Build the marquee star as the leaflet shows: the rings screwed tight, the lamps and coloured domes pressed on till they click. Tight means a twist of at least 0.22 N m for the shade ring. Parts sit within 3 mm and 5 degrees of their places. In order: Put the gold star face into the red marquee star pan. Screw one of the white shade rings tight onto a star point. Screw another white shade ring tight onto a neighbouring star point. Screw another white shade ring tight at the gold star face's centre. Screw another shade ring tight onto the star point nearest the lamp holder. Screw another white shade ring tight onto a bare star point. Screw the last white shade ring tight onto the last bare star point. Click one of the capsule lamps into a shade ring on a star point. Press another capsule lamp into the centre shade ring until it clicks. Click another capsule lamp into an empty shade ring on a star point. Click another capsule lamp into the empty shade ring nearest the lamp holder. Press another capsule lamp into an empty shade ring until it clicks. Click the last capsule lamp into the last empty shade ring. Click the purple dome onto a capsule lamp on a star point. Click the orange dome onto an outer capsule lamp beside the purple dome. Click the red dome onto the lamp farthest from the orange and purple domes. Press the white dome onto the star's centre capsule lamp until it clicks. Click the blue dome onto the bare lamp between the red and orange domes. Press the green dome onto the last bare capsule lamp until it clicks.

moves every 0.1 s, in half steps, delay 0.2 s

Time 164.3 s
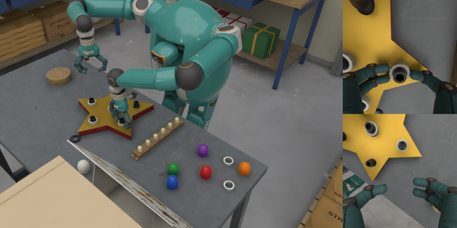C542 R413702550500600500401500490048t500467629i512532631m488532631e390657620 L450730493500600500567500426035t500527630i512474630m488474630e516650464

Lt500500499i500501500m500501500
L502500500500504500500t500491496i500505497m500505497
L502500500500538500500t500484492i500510495m500510495
L502500500500580500500t500481491i500514493m500513493
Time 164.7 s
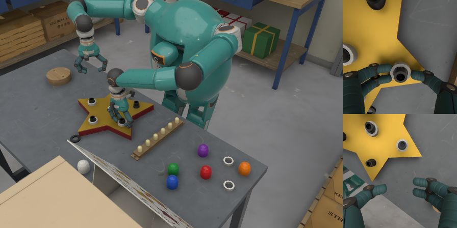C542 R413702551500600500401500490048t500467629i512532631m488532631e390657620 L449730494500600500572500430034t500529630i512476631m488477631e516650464

L500500500502606500500t500483492
L502500500502612500500t500482492i500516494m500515494
L502500500500614500500m500516493
L502500500500614500500i500516493
